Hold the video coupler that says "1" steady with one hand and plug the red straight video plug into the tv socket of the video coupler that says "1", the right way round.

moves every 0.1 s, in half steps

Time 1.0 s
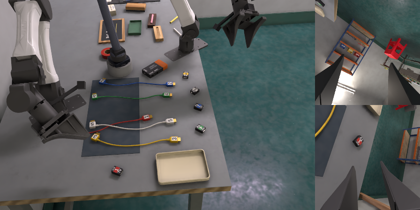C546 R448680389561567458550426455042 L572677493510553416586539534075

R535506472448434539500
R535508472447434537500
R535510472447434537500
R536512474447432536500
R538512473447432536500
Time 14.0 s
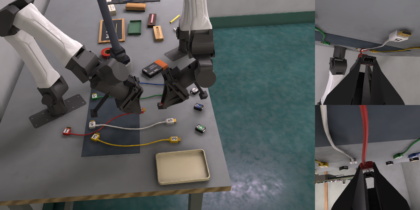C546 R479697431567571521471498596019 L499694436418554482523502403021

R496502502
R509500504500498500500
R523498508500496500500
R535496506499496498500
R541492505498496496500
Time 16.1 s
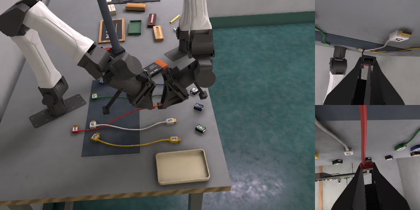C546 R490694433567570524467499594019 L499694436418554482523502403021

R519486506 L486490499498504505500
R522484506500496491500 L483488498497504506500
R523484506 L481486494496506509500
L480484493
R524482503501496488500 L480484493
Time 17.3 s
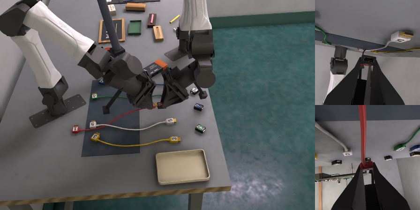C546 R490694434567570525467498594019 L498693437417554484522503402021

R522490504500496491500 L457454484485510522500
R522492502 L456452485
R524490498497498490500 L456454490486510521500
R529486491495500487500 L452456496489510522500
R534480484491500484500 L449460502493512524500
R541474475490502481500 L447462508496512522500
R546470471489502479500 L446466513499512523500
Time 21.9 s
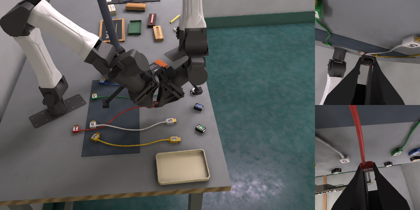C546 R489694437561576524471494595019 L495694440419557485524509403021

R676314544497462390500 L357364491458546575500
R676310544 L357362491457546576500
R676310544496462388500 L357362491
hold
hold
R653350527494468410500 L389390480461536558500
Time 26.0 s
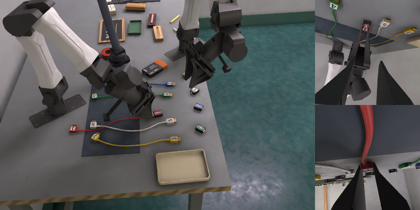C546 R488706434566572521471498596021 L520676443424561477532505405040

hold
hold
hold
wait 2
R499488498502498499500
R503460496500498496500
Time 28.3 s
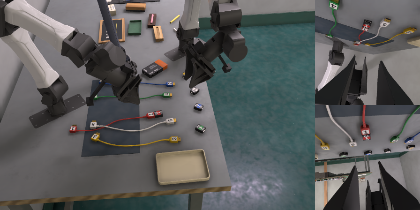C546 R479683430567571521471498596036 L520676443424561477532504405040

done
